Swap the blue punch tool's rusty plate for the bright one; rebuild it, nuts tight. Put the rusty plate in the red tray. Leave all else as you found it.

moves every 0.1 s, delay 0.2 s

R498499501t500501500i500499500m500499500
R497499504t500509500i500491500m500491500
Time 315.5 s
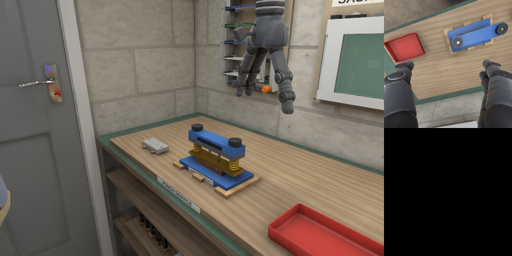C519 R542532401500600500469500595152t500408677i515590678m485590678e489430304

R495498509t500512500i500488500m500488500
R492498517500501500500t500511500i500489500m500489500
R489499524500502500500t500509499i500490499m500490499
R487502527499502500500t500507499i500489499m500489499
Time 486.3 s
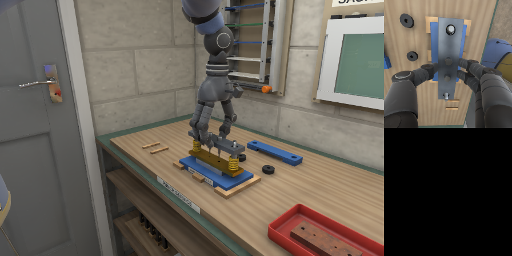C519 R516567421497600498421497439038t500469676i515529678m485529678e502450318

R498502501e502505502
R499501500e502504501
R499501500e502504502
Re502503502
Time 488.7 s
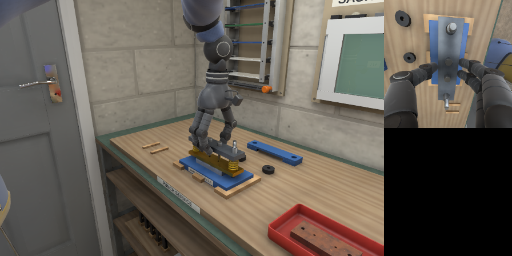C519 R516571421498600498421497439050t500463676i515535678m485535678e504453319

Rt500499500
Rm500501500
R499496500
R499487500
R498478500
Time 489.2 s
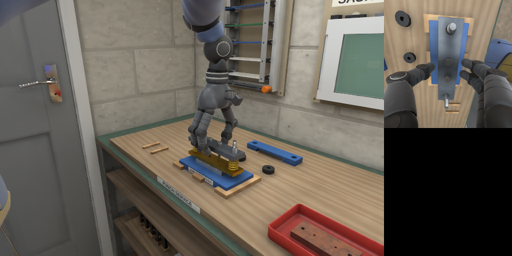C519 R516571421498600498421497439059t500459676i515540678m485540678e504453319

R498470501
R501468502
R506471504
R512479508
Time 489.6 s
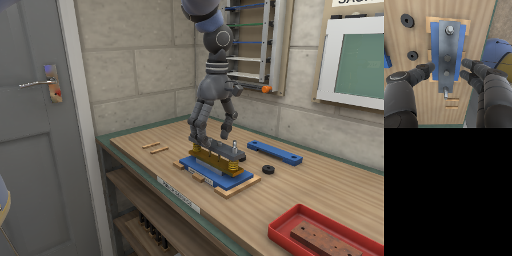C519 R515563421498600498421497439059t500459676i515540678m485540678e501449317

R518489511e495497513
R524499514500500499500e498503518
R532506519e501510525
R540510524e502515533
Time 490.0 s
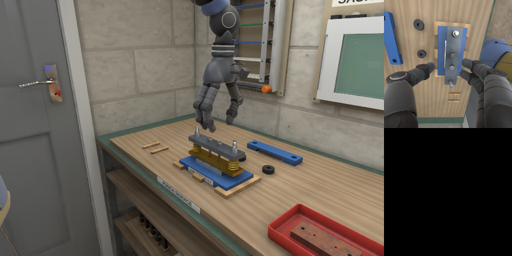C519 R522555424497600498421497439059t500459676i515540678m485540678e498445322

R547512528e501520540
R551513530e499524546
R553514530e497528551
R552513529501500498500e495530553
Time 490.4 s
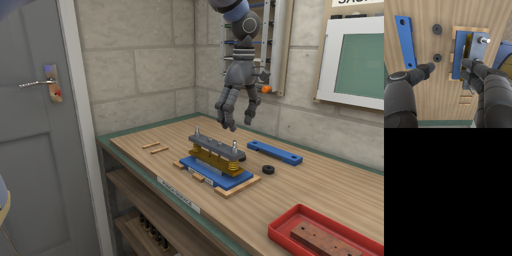C519 R540559435497600498421496439059t500459676i515540678m485540678e498453339

R545512526
R537512522
R527517516
R520524512
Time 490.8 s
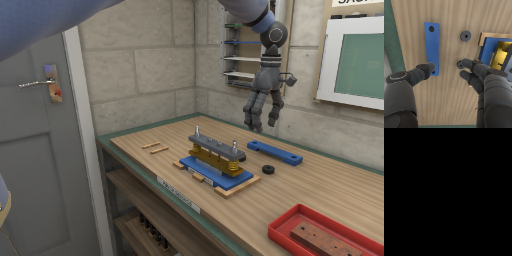C519 R559564445497600498421497439059t500459676i515540678m485540678e496461355

R511525506
R504520503
R500510500
hold
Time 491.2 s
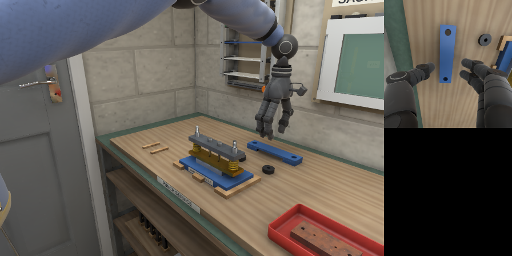C519 R569573450498600498421497439059t500459676i515540678m485540678e495473367

R498499500
hold
R499501500i500499500m500499500
R499506500t500503500i500497500m500497500
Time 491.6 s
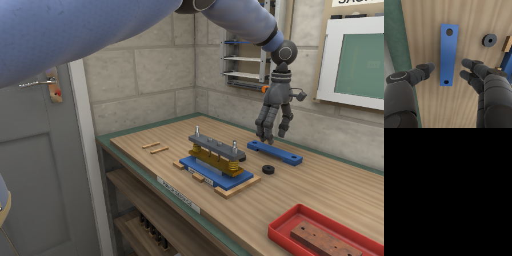C519 R569576450499600499421498439059t500459676i515540678m485540678e496474366

R498513500t500500501i500499500m500499500
R498519500t500504499i500497499m500497499
R499520500t500500501i500501500m500501500
R499518500t500501500i500501500m500501500
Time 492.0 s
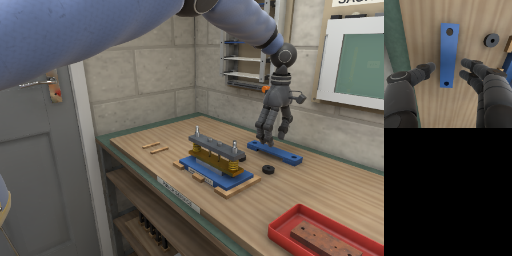C519 R569579450499600499421498439056t500460676i515538678m485538678e497476366

R498515500t500499500
R498509500
hold
hold
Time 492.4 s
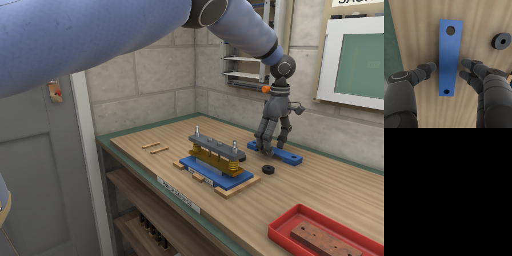C519 R569588450498600499421498439055t500461677i515539678m485538678e499480365

hold
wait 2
Rt500505500i500495500m500495500
hold
hold
